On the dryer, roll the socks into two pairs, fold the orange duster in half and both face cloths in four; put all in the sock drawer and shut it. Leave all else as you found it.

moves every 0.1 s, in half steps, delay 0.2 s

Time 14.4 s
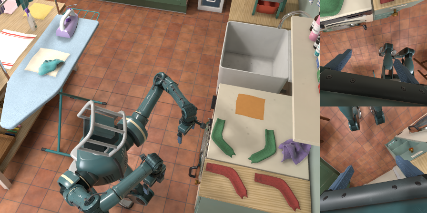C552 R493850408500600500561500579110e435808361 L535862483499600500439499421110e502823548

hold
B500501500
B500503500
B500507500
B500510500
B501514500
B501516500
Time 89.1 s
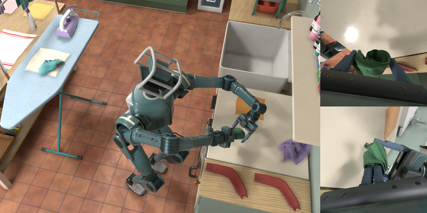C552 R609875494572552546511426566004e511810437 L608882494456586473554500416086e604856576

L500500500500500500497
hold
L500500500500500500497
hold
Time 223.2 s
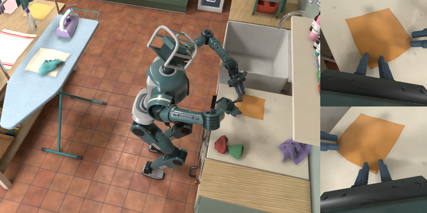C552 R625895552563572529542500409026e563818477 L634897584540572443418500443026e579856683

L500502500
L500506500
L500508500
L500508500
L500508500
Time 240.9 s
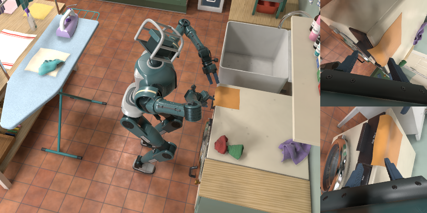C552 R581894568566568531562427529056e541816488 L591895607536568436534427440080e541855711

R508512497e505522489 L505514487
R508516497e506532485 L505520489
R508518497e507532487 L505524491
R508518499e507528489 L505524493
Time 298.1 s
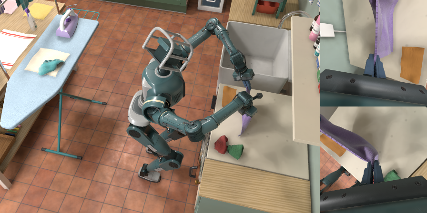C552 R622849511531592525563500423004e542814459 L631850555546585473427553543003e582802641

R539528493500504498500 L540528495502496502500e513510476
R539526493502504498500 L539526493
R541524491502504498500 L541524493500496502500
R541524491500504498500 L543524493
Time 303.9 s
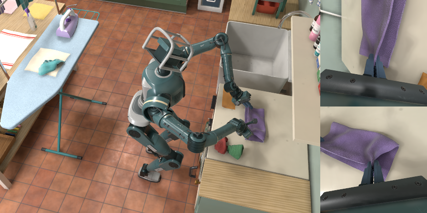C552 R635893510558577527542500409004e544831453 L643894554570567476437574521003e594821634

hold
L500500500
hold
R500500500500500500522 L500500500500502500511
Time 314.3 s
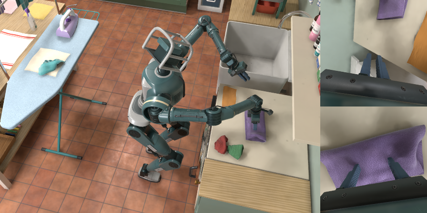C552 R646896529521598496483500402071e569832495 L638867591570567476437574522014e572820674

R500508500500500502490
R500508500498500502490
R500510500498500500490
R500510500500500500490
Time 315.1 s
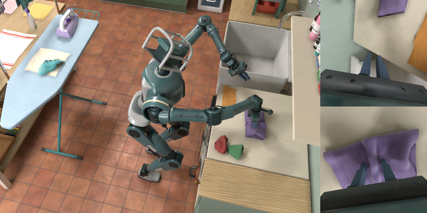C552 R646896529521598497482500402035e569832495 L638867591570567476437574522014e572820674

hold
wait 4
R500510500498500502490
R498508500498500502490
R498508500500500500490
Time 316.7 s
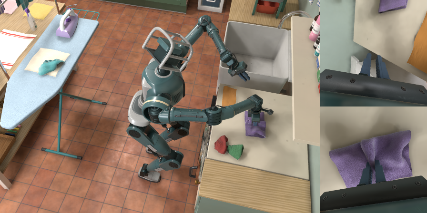C552 R646896529521598496482500402010e569832495 L638867591570567476437574522014e572820674

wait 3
R500494500
R500482502
R500466502
R500450502
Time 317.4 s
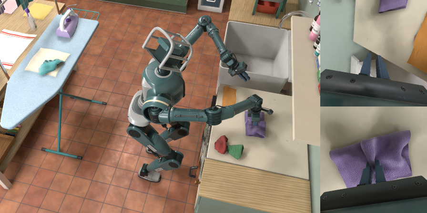C552 R646895529521598496482500402009e569831495 L638867591570567476437574522014e572820674

R500436500498494500500
R498430498496488500500
R498426500496484500500
R496428500494482501500
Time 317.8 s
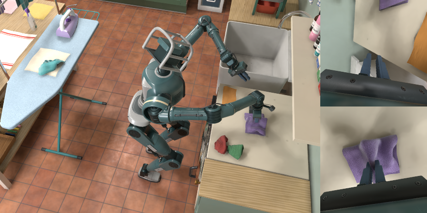C552 R646884529521598496485499401009e568826496 L638867591570567476437574522014e572820674

R496444500492478499500
R496462500492474499500
R496474500492472499500
R496478502490470499500
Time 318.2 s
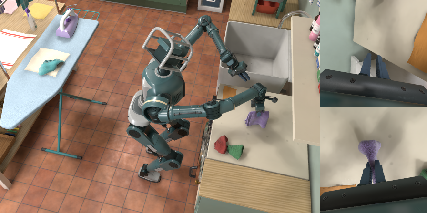C552 R645870529522597494499494400009e566820497 L638867591570567476437574522014e572820674

R494480503490470499500
R494482503490470499500
R494484501490468499500
R494488503490468501500
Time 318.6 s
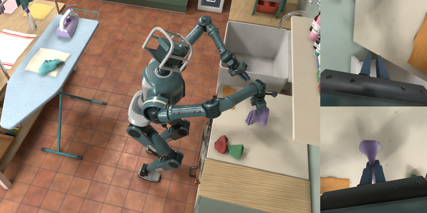C552 R644866530524597493520488403008e565818496 L638867591570567476437574522014e572820674

R494490503490470501500
R493492505490470499500
R492494503490470499500
R494496501490470499500
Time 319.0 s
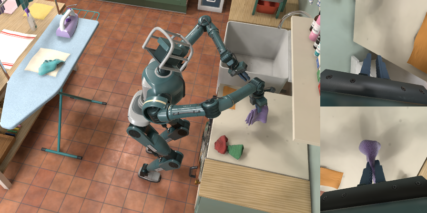C552 R643863530526596491541481411008e564816495 L638867591570567476437574522014e572820674

R494498501490468499500
R494498503490468499500
R494498503492470501500
R494498503492470501500
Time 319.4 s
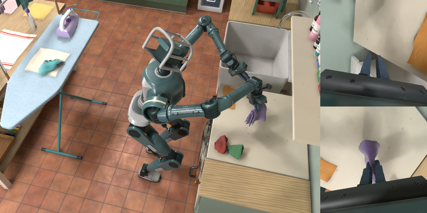C552 R641862530529595490560474424008e563815493 L638867591570567476437574522014e572820674

R494498503490468499500
R494498503490470499500
R492498503490470499500
R492498501490470499500
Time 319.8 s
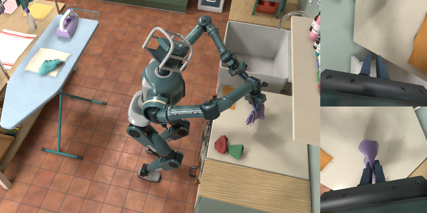C552 R640862531531594491575469441008e563814491 L638867591570567476437574522014e572820674

R492498501490470499500
R494500503490468499500
R495500505492470499500
R494500503492474501500
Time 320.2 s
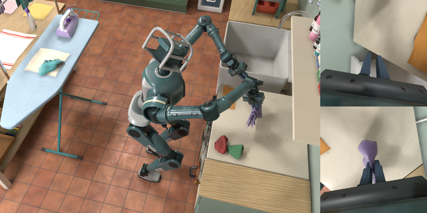C552 R638862531534594491585465461008e561814488 L638867591570567476437574522014e572820674

R494500501494480501500
R496500500494486501500e496492498
R498500500496492500500
hold
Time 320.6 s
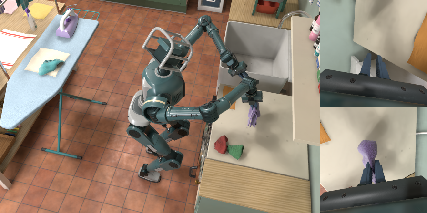C552 R637862532536593492590464477008e561813487 L638867591570567476437574522014e572820674

hold
hold
hold
hold
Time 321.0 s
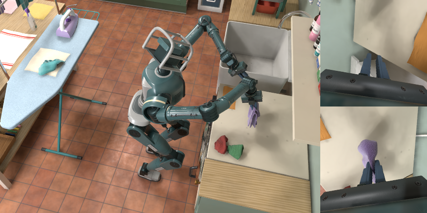C552 R637862532536593492591464479008e561813487 L638867591570567476437574522014e572820674

hold
B499499500
B490496500
R500498500 B475491500
R496496500500498498500 B461486500
B454484500
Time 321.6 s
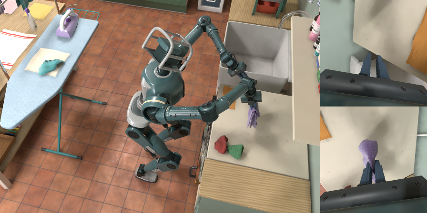C552 R633862531535593492591464479008e556813486 L634867591570567476437574522014e567820674

B455484499
B464487499
B480493500
hold
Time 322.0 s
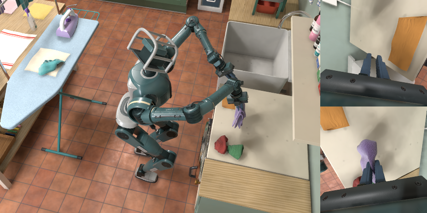C552 R613861529536593492591463479008e536813484 L614866588571567476437575522014e548820672

hold
hold
hold
hold
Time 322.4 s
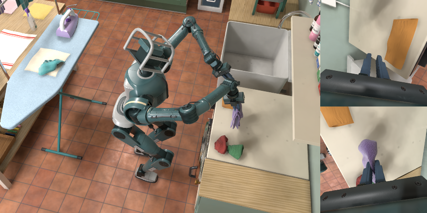C552 R612862529536593492591463479008e535813484 L613867588570567476437574522014e546820672

hold
hold
hold
hold
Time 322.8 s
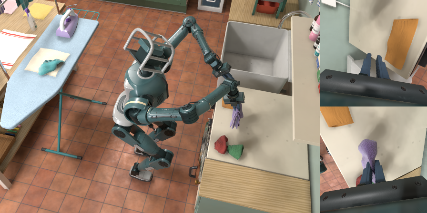C552 R612862529536593492591463480008e535813484 L613867588570567476437574522014e546820672

hold
hold
hold
hold
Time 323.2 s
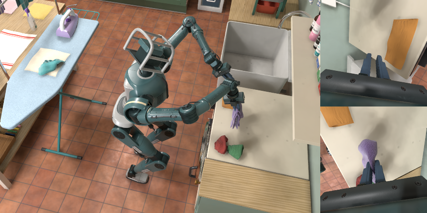C552 R612862529536593492591463480008e535813484 L613867588570567476437574522014e546820672

hold
hold
hold
hold
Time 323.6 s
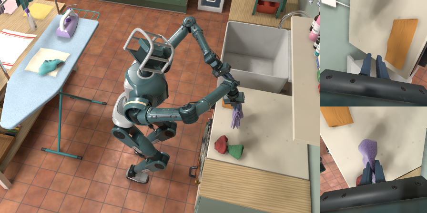C552 R612862529536593492591463480008e535813484 L613867588570567476437574522014e546820672

hold
hold
hold
hold
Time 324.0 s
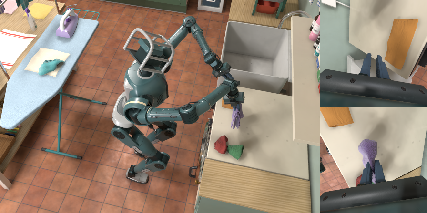C552 R612862529536593492591463480008e535813484 L613867588570567476437574522014e546820672

hold
hold
hold
hold
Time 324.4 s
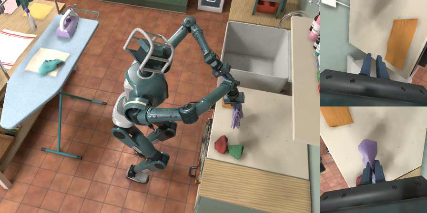C552 R612862529536593492591463480008e535813484 L613867588570567476437574522014e546820672

hold
hold
hold
hold
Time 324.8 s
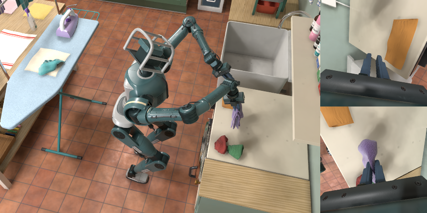C552 R612862529536593492591463480008e535813484 L613867588570567476437574522014e546820672

hold
hold
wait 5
R501502492500498498500
R502506484498498496500
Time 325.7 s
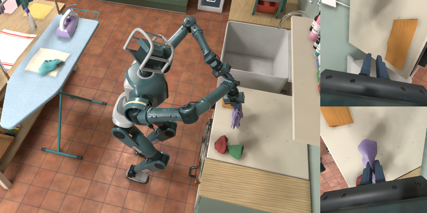C552 R612862529536593492591463480008e535813484 L613867588570567476437574522014e546820672

R503512471497500492500
R500516466497500490500
R498520464497500488500
R496522466496500486500
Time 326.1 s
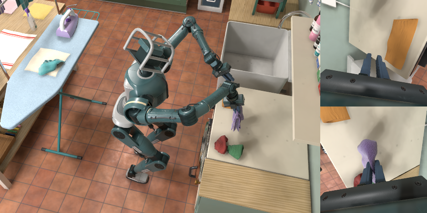C552 R612864524540591490589459480008e533813479 L613867588570567476437574522014e546820672

R490526469496498484500
R483528474496498484500
R476530481496500482500
R472528487496500482500
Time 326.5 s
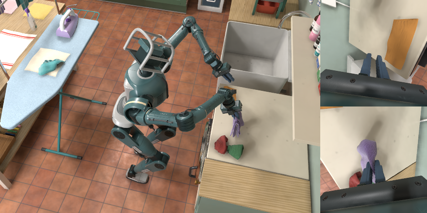C552 R610870517550586488584449481008e529814471 L613867588570567476437574522014e546820672

R469526496496500482500
R468524502496500480500
R466524506496500480500
R466522506496500480500e491494493
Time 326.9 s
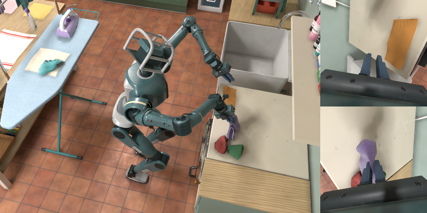C552 R604875515561578486576438483008e526814466 L613867588570567476437574522014e546820672

R466524506496500480500
R467524508495500478500
R467524510495500478500
R469524510495500478500
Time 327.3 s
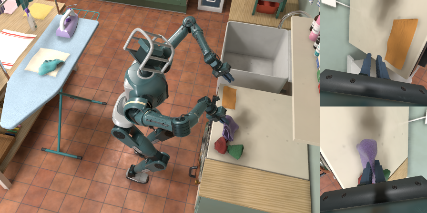C552 R597881517571568483566427485008e525814464 L613867588570567476437574522014e546820672

R469524508493500479500
R469526508493500477500
R471524507495500476500
R471524507495500476500e526526519
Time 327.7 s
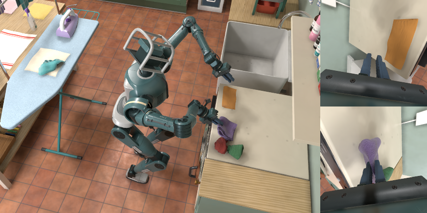C552 R590886518581555481554417488008e528818466 L613867588570567476437574522014e546820672

R469524508495500476500e529526527
R469524508493500475500
R471522507493500475500
R473518507495500474500e535518554
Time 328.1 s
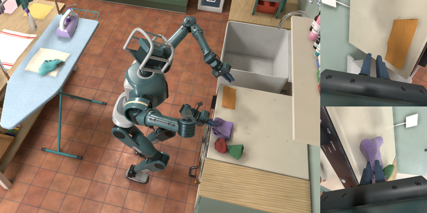C552 R583891520589540479539408491008e534825471 L613867588570567476437574522014e546819672

R478514505496500480500e529494571
R486508504496500484500e522486564
R492504501e512494533
Re504498514
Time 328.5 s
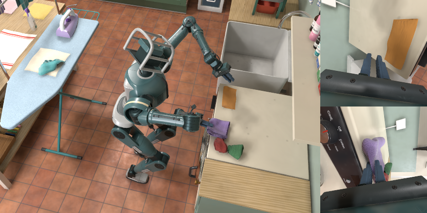C552 R579894521594525479525403495008e540826483 L613867588570567476437574522014e546820672

hold
hold
hold
hold
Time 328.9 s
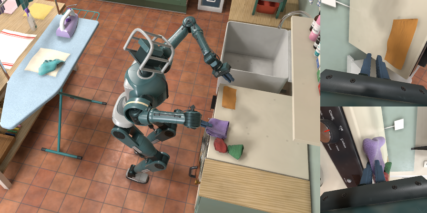C552 R578894521594525478524403495008e540825484 L613867588570567476437574522014e546820672

R502500500500500498500
hold
R500498504
R501496510
R504496514
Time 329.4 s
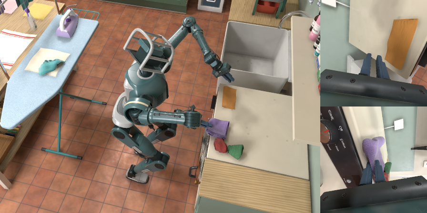C552 R578894521595524478524403495008e540825484 L613867588570567476437574522014e546820672

R504498518
R504498520500500500500
R507500521
R506502519
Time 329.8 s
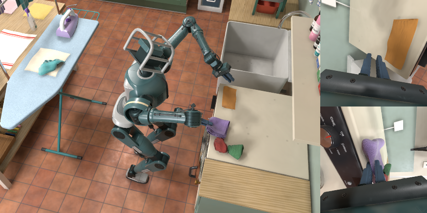C552 R579894525594525478524403494008e541826487 L613867588570567476437574522014e546820672

R506504515
R503504512
R503504508
hold
